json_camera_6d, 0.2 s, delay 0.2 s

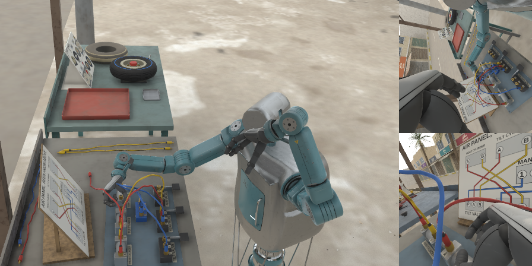R -327 299 1910, 48 80 -36, -81 25 -53, 12, tips 16 28 106, 18 65 107, 7 45 66. L 121 85 1415, -57 81 14, 39 42 -82, 96, tips 15 12 123, 21 -106 124, 4 -106 125. Base. Camera 2153, 7 -87 -49
{"right": {"position": [-0.327, 0.299, 1.910], "rotation": [0.331, -0.545, -0.771, -0.812, 0.252, -0.526], "gripper": 0.012, "thumb": [0.016, 0.028, 0.106], "index": [0.018, 0.065, 0.107], "middle": [0.007, 0.045, 0.066]}, "left": {"position": [0.121, 0.085, 1.415], "rotation": [0.722, 0.410, 0.557, 0.393, 0.420, -0.818], "gripper": 0.096, "thumb": [0.015, 0.012, 0.123], "index": [0.021, -0.106, 0.124], "middle": [0.004, -0.106, 0.125]}, "base": [0.000, 0.000, 0.000]}

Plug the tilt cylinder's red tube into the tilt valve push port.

{"right": {"position": [-0.352, 0.238, 1.979], "rotation": [0.388, -0.312, -0.867, -0.858, 0.221, -0.463], "gripper": 0.013, "thumb": [0.017, 0.027, 0.106], "index": [0.018, 0.067, 0.108], "middle": [0.007, 0.044, 0.073]}, "left": {"position": [0.121, 0.086, 1.415], "rotation": [0.722, 0.410, 0.557, 0.393, 0.419, -0.818], "gripper": 0.096, "thumb": [0.015, 0.012, 0.123], "index": [0.021, -0.106, 0.124], "middle": [0.004, -0.106, 0.125]}, "base": [0.000, 0.000, 0.000]}
